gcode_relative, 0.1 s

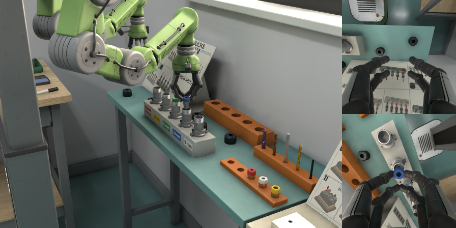R 429 -23 163, 0 0 -100, -92 38 0, 17, tips 18 -17 146, 18 17 146, -18 6 146, -18 -4 146. L 441 423 187, 1 0 -100, 0 100 0, 42, tips 18 29 146, 18 -29 147, -18 -29 146, -18 29 146. Base. Camera -199 -1179 655, 41 83 -39, 89 -45 -1

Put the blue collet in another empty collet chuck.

T1 G91 G1 X0.0 Y0.5 Z-5.5 A0.0 B0.0 C0.0 S2.7
T2 G91 G1 X0.0 Y0.0 Z0.0 A0.0 B0.0 C0.0 S41.7
